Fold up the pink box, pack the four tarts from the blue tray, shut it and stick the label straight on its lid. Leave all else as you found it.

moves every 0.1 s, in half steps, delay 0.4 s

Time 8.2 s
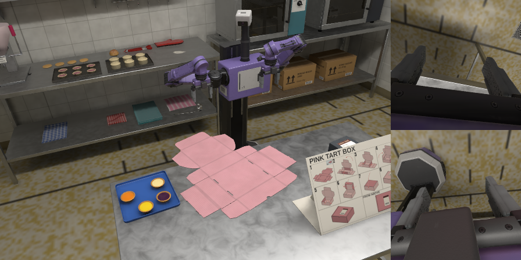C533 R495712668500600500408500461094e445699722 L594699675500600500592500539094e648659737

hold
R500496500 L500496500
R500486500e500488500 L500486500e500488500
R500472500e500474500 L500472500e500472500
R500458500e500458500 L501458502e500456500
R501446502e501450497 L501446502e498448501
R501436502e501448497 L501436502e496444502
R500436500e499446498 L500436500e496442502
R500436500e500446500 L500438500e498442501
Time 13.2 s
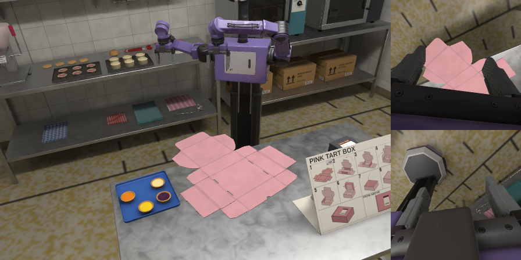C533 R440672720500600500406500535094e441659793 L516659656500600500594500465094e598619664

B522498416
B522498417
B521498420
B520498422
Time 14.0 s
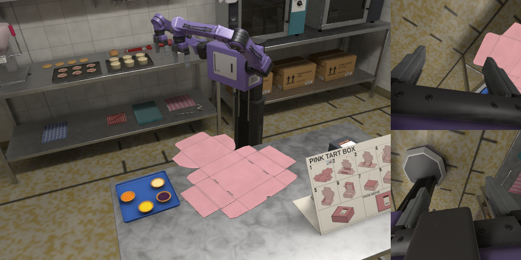C533 R431672773500600500438500578094e472659836 L463659679500600500562500422094e534619643

B516498440
L502500499 B515498444
B513499448
B512499453
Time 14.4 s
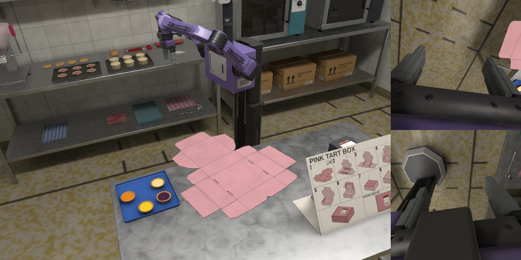C533 R435672792500600500454500589094e485659845 L449659694500600500546500411094e515619644

B511499458
R499498498 B509499463
L501500497 B507499469
B506499474
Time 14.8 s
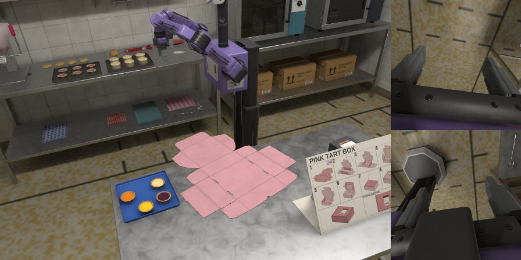C533 R441672808500600500470500595094e500659852 L438659709500600500530500405094e495619649

R501500497 B505499480
B503499486
B502499492
L501498497 B502499499
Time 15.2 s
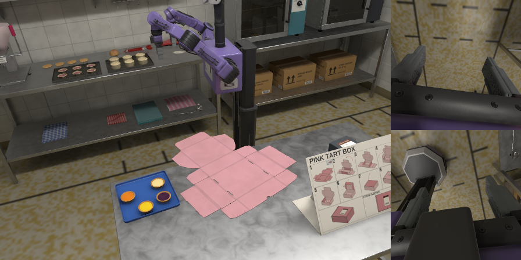C533 R447672818500600500481500598094e510659855 L432659720500600500519500402094e482619654

B504499506
B509499515
B515499525
R494500496 L494502496 B520500536
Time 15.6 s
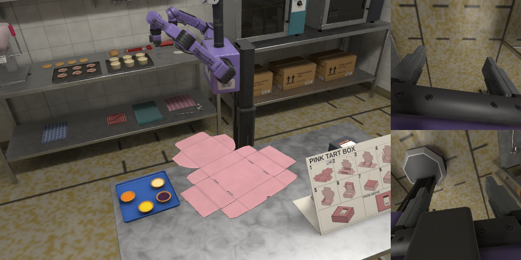C533 R449672821500600500485500599094e513659856 L431659724500600500515500401094e477619656

B525500545
R496500495 B530501553
R496500497 B535502562
B538502569
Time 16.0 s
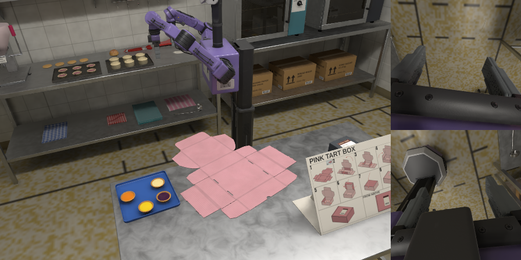C533 R444672819500600500483500598094e506659854 L428659720500600500518500402094e476619653

R496500495 L497502495 B542503572
B545504578
B548504582
B551505584
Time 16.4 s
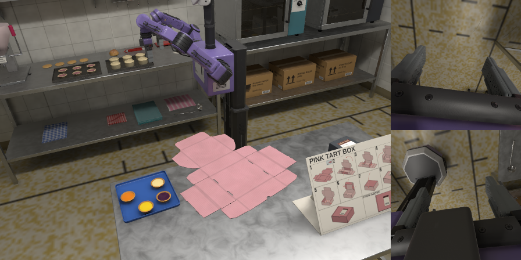C533 R420672803500600500470500595094e477659847 L417659704500600500530500405094e474619643

B553505586
B554506587
B555506587
R503498496 B556506587
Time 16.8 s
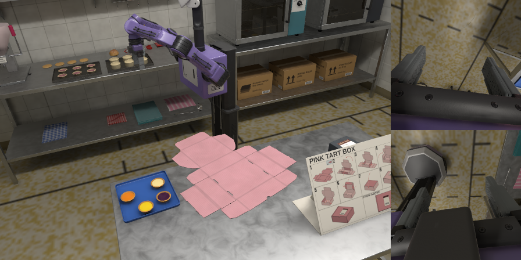C533 R387672773500600500451500587094e435659828 L405659675500600500549500413094e474619628

B556506584
B555506583
B554506580
B552505576
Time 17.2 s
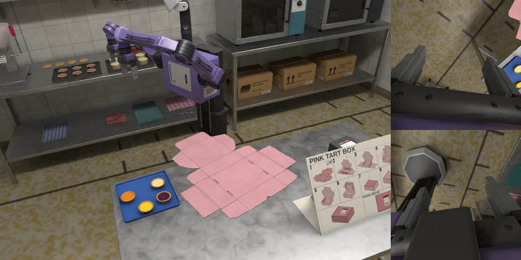C533 R358672728500600500430500572094e390659793 L400659638500600500570500428094e478619609

B550505572
R504498503 B547505569
B544504564
B541504557
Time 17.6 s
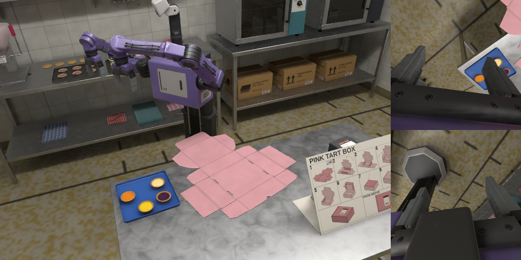C533 R340672675500600500414500552094e355659747 L404659599500600500586500448094e487619592

B537503553
B532503547
B528503540
R501498506 B524502532
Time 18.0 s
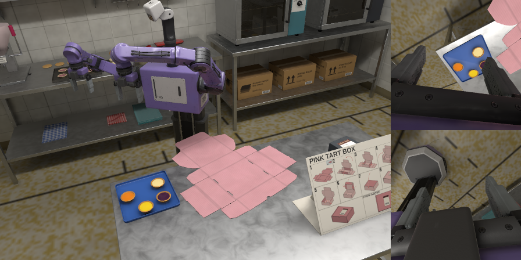C533 R336672629500600500405500532094e335659702 L415659568500600500595500468094e497619579

L500498504 B519502522
B513502516
R499500507 L496498506 B508501510
hold
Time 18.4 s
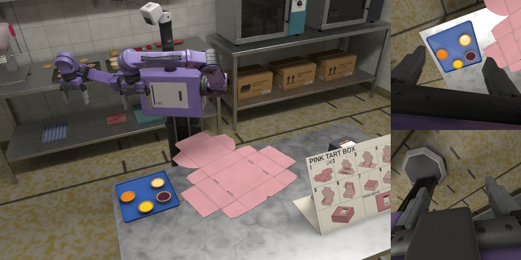C533 R340672595500600500401500517094e327659667 L427659548500600500599500484094e507619572

hold
hold
hold
hold
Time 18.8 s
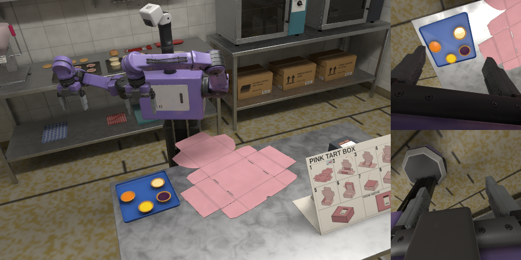C533 R342672582500600500401500511094e325659653 L432659540500600500599500489094e510619568

hold
hold
hold
hold
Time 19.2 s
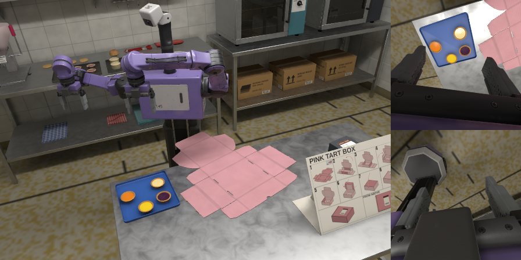C533 R342672583500600500401500511094e325659654 L432659541500600500599500489094e510619568

hold
hold
L501500497 B500500500
L501502493496498500500
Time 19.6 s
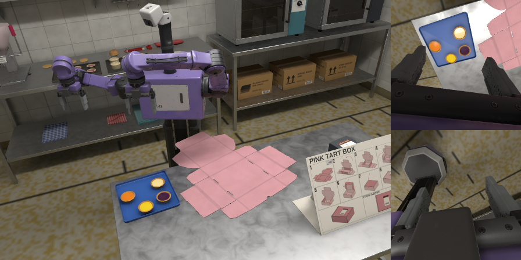C533 R342672583500600500401500511094e325659653 L432659540500600500599500489094e510619568

L501504479489496501500
L503506463480492501500
L503508445472488502500
L503508428463484502500
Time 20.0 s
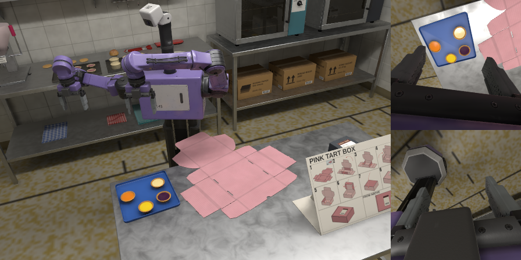C533 R342672583500600500401500511094e325659653 L432659540500600500599500489094e510619568

L504504412455484504500
L504498396445482506500e505492506
L503488386438482510500e509490509
L502478377432484515500e511490508
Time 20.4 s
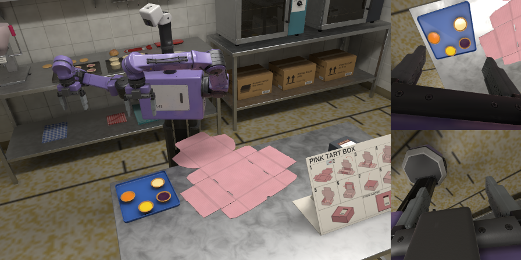C533 R342672583500600500401500511094e325659653 L432660533500599488600500495094e511619568

L496464376429490518500e512492507
L491450378424496523500e515492508
L483440386423504525500e515490508
L472432400424514527500e516490510
